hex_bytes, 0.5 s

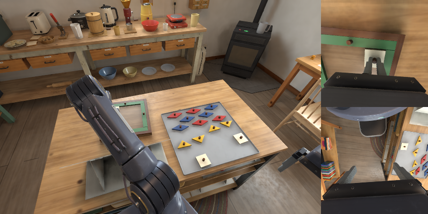R 357 405 113, 0 100 0, -47 0 88, 110. L -291 748 570, 0 100 0, -98 0 -18, 12. Base. Head 62 46. Camera 803, 0 72 69, 100 0 0

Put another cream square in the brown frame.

80080080080080080000082282A868800800800ED8800800800800800
